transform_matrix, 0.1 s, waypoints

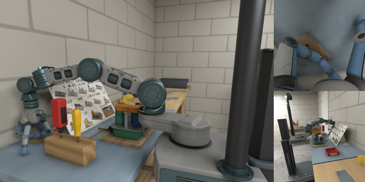R 735 74 5, 0 0 -100, 88 47 0, 1, tips 0 -10 127, 112 0 147, 0 10 126, -113 0 147. Base. Camera 64 668 370, 29 -94 -17, -95 -30 1
matrix: -0.473 0.881 -0.002 0.735 0.881 0.473 -0.001 0.074 0.000 -0.002 -1.000 0.005; gripper: 0.001; thumb: 0.000 -0.010 0.127; index: 0.112 0.000 0.147; middle: 0.000 0.010 0.126; ring: -0.113 0.000 0.147
base: 0.000 0.000 0.000

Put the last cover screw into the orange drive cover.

matrix: -0.465 0.885 -0.002 0.735 0.885 0.465 -0.002 0.074 -0.001 -0.002 -1.000 0.005; gripper: 0.000; thumb: 0.000 -0.008 0.126; index: 0.106 0.000 0.151; middle: 0.000 0.009 0.124; ring: -0.107 0.000 0.151
